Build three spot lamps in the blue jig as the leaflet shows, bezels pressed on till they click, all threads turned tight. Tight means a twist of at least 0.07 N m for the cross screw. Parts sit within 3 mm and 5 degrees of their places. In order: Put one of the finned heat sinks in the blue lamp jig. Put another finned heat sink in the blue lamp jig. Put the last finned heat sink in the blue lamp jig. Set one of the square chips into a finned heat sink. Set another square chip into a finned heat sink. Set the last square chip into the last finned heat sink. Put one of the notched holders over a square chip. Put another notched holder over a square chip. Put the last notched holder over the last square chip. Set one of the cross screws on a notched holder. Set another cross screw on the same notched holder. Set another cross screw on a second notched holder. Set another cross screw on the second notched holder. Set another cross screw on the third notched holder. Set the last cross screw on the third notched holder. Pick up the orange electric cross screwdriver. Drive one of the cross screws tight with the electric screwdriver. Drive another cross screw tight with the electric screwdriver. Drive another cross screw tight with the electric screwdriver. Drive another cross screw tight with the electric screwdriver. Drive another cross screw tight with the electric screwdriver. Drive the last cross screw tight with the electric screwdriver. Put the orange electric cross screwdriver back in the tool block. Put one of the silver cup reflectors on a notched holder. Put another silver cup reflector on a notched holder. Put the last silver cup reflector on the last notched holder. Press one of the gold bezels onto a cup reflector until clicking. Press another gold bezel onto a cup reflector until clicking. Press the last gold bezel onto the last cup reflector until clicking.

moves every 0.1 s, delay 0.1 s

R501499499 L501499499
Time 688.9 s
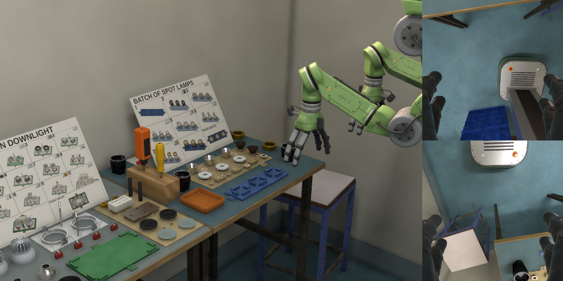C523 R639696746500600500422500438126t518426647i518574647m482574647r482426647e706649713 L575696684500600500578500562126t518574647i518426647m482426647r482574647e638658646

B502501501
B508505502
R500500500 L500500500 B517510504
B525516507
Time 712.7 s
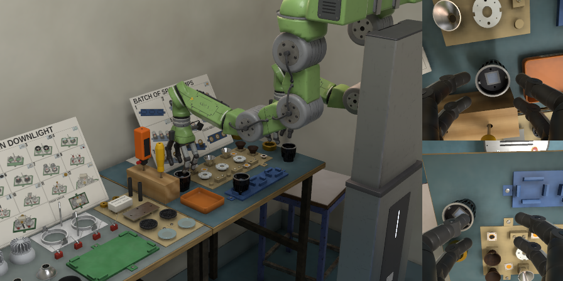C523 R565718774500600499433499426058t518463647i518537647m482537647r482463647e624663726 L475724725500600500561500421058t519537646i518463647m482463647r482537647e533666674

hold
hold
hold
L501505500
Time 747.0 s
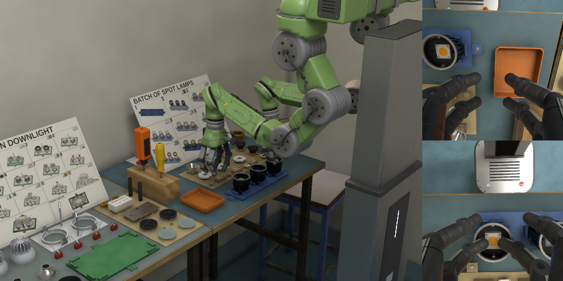C523 R561728748519597483433500426052t518479647i518547647m482514645r482486645e619663728 L503719706500600500433500426029t518523647i518477647m482477647r482523647e557669653

hold
Rr500497501
Rm500500501r500498501
Rr500499501
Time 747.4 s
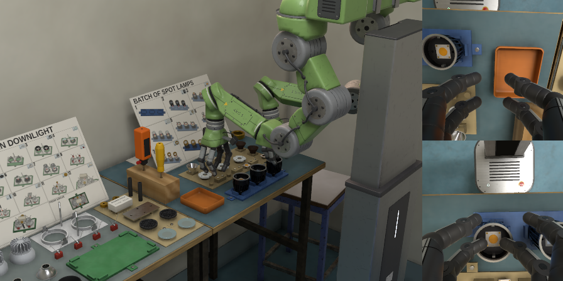C523 R561728748519597483433500426052t518479647i518547647m482517645r482484646e619663728 L503719706500600500433500426029t518523647i518477647m482477647r482523647e557669653

Rm500499501
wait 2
R501495500t500505500i500495500
R500489500500498500500i500489500
R495484503500491500500t500504500i500488500
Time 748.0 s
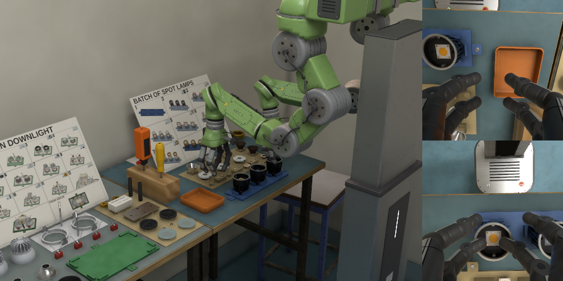C523 R561726748519597483433500426048t518481647i518545647m482516646r482483646e619663728 L503719706500600500433500426029t518523647i518477647m482477647r482523647e557669653

R490482507500482500500i500488500m500501500
R484487511500471500500i500488500
R480495514500463500500i500488500
R478500516500459500500i500488500
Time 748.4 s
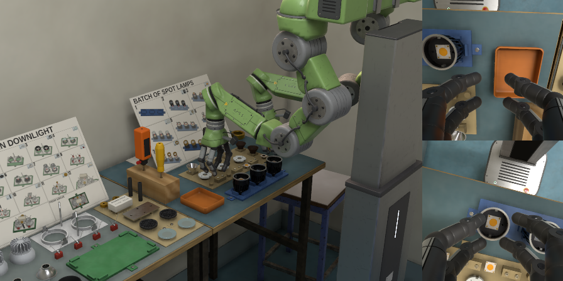C523 R556720752524597490462500408031t518484647i518531647m482517646r482483646e614658730 L503719706500600500433500426029t518523647i518477647m482477647r482523647e557669653

R477502517500458501500i500487500
R478503517500458501500t500504498i500496498m500494498r500506498
R479504516501458501500t500499500i500494500m500499500r500500501
R479507516501458501500t500499500i500497500r500499500e488497501 Le500501500
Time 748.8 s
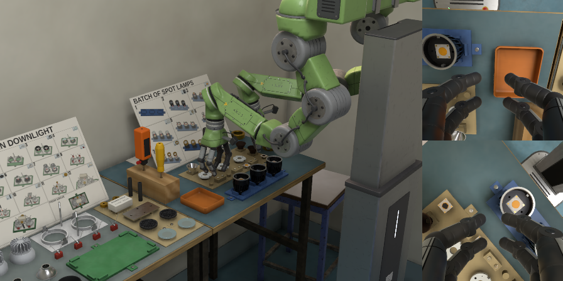C523 R545722761526597505524499403018t518485646i518519646m482515646r482486646e603655733 L503719706500600500433500426029t518523647i518477647m482477647r482523647e557669653

R480512516500460501500m500503501r500497501e490500501
R484519513500467501500e494505501
R489523509501476501500
R494518504501487502500
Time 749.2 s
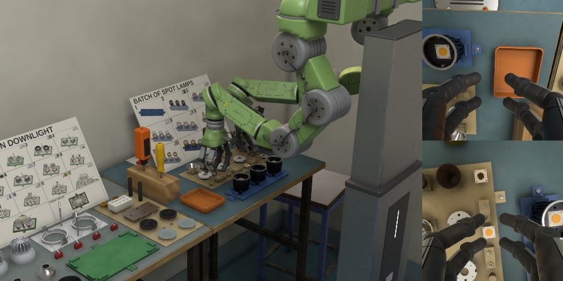C523 R537728767519596518571499430017t518483646i518517647m482516646r482484647e598655734 L503719706500600500433500426029t518523647i518477647m482477647r482523647e557670653

R499512501
R501506500500500501500
hold
hold
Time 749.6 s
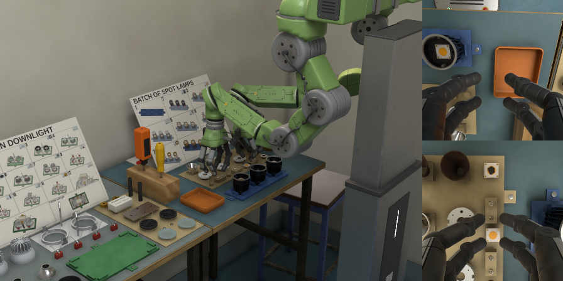C523 R536733768517597519576499435017t518483646i518516647m482517646r482484647e598658734 L503719706500600500433500426029t518523647i518477647m482477647r482523647e557670653

hold
R501503499
R501507499
R501511500
R501513500
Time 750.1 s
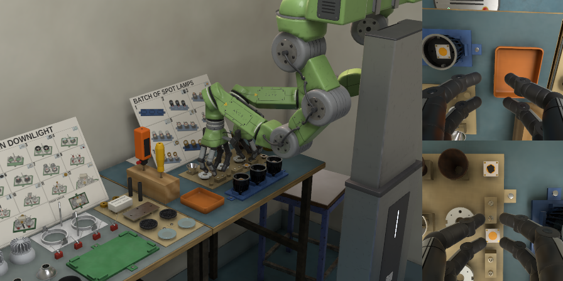C523 R536734768517597519576500435017t518483646i518516647m482517646r482484647e598658734 L503719706500600500433500426029t518523647i518477647m482477647r482523647e557670653

R501510500
R501506499
hold
hold
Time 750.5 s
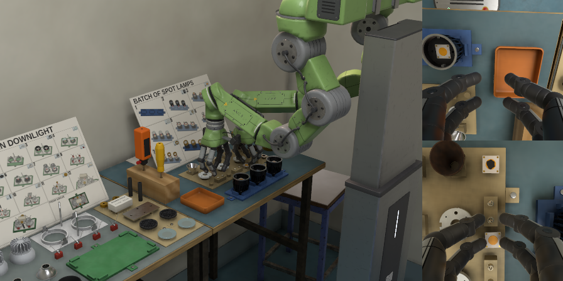C523 R536739768517597519576499435017t518483646i518516647m482517646r482484647e597660734 L503719706500600500433500426029t518523647i518477647m482477647r482523647e557670653

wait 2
Rt500502500i500497500m500498500r500503500
Rt500505500i500495500m500495500r500505500
Ri500495500
Rt500505500i500495500m500495500r500505500
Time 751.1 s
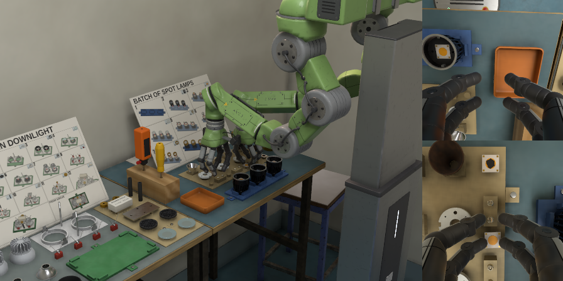C523 R536739768517597519576500435013t518485646i518514647m482515647r482485647e597660734 L503719706500600500433500426029t518523647i518477647m482477647r482523647e557670653

Rt500505500i500495500m500499500r500501500
Ri500495500m500500499
Rt500505500i500494500m500500499r500500499
Rt500505500
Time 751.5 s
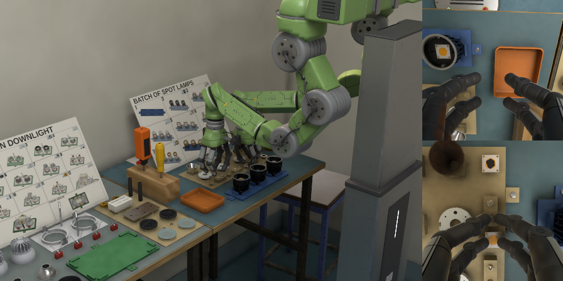C523 R536739768517597519576500435001t518491646i518509647m482514647r482487647e597660734 L503719706500600500433500426029t518523647i518477647m482477647r482523647e557670653

R501498500t500502499i500496498m500494499r500507498
R501493500t500505497i500491495m500489496r500512496
R501486497500503500500t500501498i500496497m500493498r500507498
R504479487500516500500
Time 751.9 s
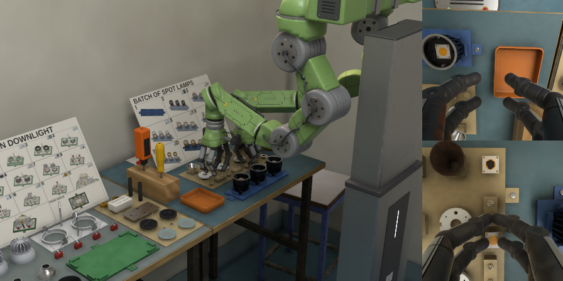C523 R536738768517597519576500435000t518493646i518506647m482514647r482487647e597660734 L503719706500600500433500426029t518523647i518477647m482477647r482523647e557670653

R506474476500529500500
R508477468500538500500
R509482464500544500500
R510486463500547499500
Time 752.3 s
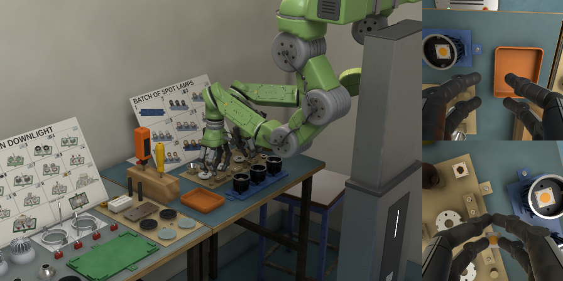C523 R538728759522597512546500411000t518493646i518506646m482514647r482487647e598657732 L503719706500600500433500426029t518523647i518477647m482477647r482523647e557670653

R510486462499548499500
R511487462499547499500e512502496
R511489463499545500500e515504495
R510496468499540500500
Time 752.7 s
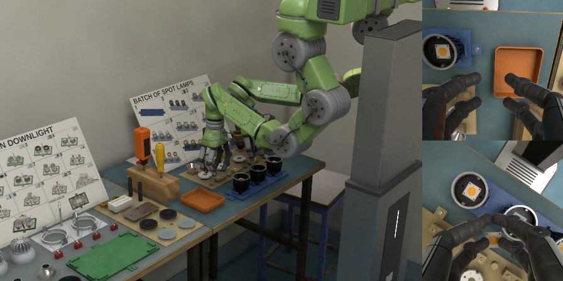C523 R542722742525597495478501403000t518493646i518506646m482514647r482487647e602658730 L503719706500600500433500426029t518523647i518477647m482477647r482523647e557670653

R509504474499533499500
R505508484499520499500
R502509494
hold
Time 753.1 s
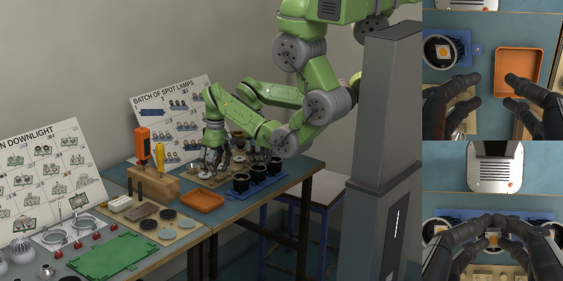C523 R545723731520597484436501424000t518493646i518506646m482514647r482487647e608663728 L503719706500600500433500426029t518523647i518477647m482477647r482523647e557670653

hold
hold
hold
hold
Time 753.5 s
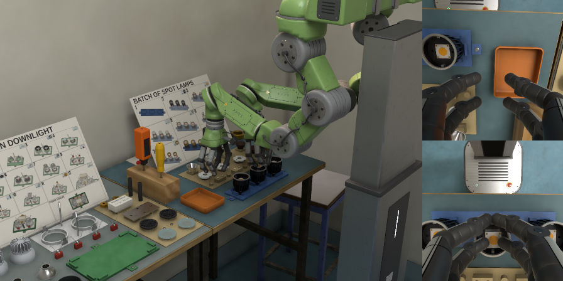C523 R545724730520597483435500424000t518493646i518506646m482514647r482487647e608664728 L503719706500600500433500426029t518523647i518477647m482477647r482523647e557670653

hold
R500502500500501500500
R500504501
R501506501
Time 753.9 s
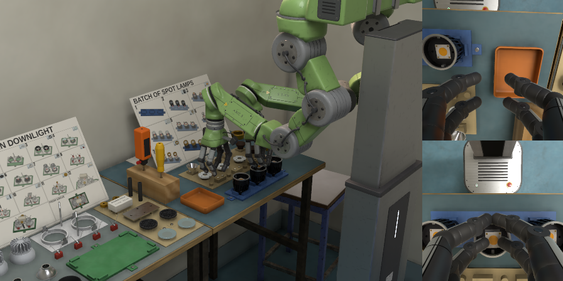C523 R544725730520597483434500425000t518493646i518506646m482514647r482487647e608664728 L503719706500600500433500426029t518523647i518477647m482477647r482523647e557670653

R502507500
R501505500
R501503500
hold
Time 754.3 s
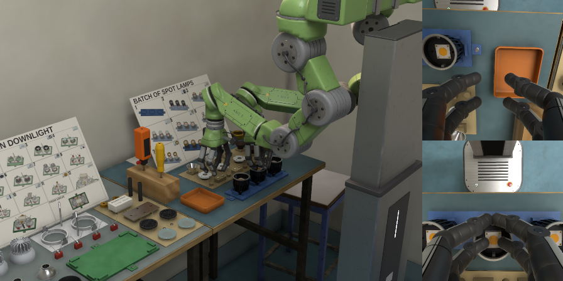C523 R545728731520597483434500425000t518493646i518506646m482514647r482487647e608665728 L503719706500600500433500426029t518523647i518477647m482477647r482523647e557670653

hold
hold
R500499499
hold
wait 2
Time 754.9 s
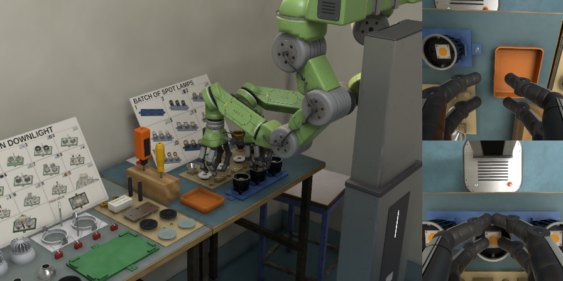C523 R544728731520597483434500425000t518493646i518506646m482514647r482487647e608665728 L503719706500600500433500426029t518523647i518477647m482477647r482523647e557670653

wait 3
Rt500501500i500498499m500494498r500506498
Rt500497500i500502500m500497499r500502499
Rt500493500i500507500m500500499r500499499
Rt500493501i500509501m500501500r500497500
Rm500502500r500497500
Rr500498500
Rt500499500m500501500
